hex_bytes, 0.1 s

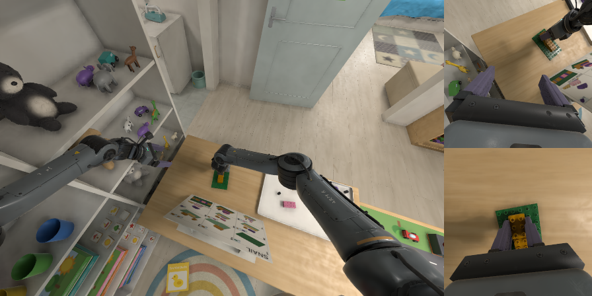R 1 853 347, 5 95 30, 99 0 -16, 30. L -283 654 327, 49 83 27, 53 -4 -85, 94. Base. Camera 888, 0 87 50, 100 0 0

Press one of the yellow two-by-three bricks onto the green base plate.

800800800800800800FFC800800800800800800000800800800
